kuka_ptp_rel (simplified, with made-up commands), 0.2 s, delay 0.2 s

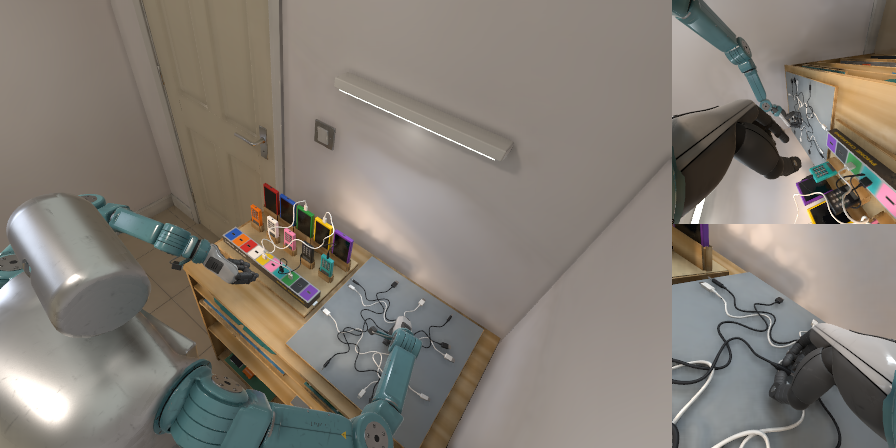R joints 38 54 -39 69 70 -39 12, 563 -438 812, 4 25 -97, 99 -14 0, 3, tips 18 34 106, 18 60 108, 6 44 74. L joints 74 38 -80 130 43 -43 -30, 427 -21 1024, 73 -29 -61, 37 93 0, 16, tips 15 -25 124, 15 -68 125, 6 -44 74. Torso joints 320. Base. Camera -29 -446 1843, 65 26 -71, 46 -88 9

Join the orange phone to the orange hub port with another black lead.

R: GRIP(0.0)
R: SET_thumb({thumb_x 0.0, thumb_y 1.5, thumb_z 0.0})
R: SET_index({index_x -0.2, index_y -1.4, index_z 0.1})
L: GRIP(16.6)
